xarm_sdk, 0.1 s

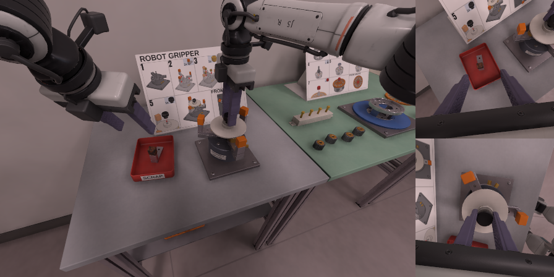R 578 -74 163, 0 0 -100, -96 -28 0, 32. L 477 164 215, 46 -9 -88, -18 -98 0, 70. Head -1 43. Camera 153 -2 475, 73 -1 -68, -2 -100 0
right.set_servo_cartesian([577.7, -74.0, 162.9, 179.9, 0.1, -73.8])
right.set_gripper_position(215)
left.set_servo_cartesian([477.2, 164.0, 215.0, 179.9, -27.9, -10.4])
left.set_gripper_position(463)
head.move(-1.2, 43.0)

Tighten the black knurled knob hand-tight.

right.set_servo_cartesian([577.8, -74.1, 162.9, 179.9, 0.1, -74.8])
right.set_gripper_position(467)
left.set_servo_cartesian([477.0, 163.7, 215.2, 179.9, -27.9, -10.4])
head.move(-1.3, 42.9)
